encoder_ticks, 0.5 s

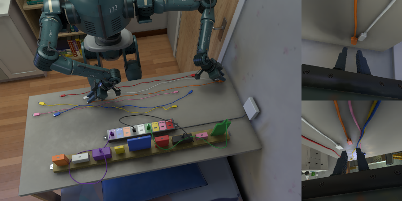R joints 96 5 -122 99 93 -103 1, 375 -131 42, 1 -71 -70, 100 1 0, 23. L joints 86 87 -112 107 38 -83 -63, 364 600 41, 9 70 -71, -99 12 0, 23. Torso joints 409. Base. Camera 1072 66 1052, -52 10 -85, 18 98 0
3144,2102,657,3170,3102,877,2056,23,3032,3033,774,3263,2485,1104,1336,23,409,0,0,2048

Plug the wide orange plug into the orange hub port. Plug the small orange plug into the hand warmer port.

3132,2099,650,3162,3092,884,2059,23,3019,3024,768,3256,2480,1114,1351,23,409,0,0,2048
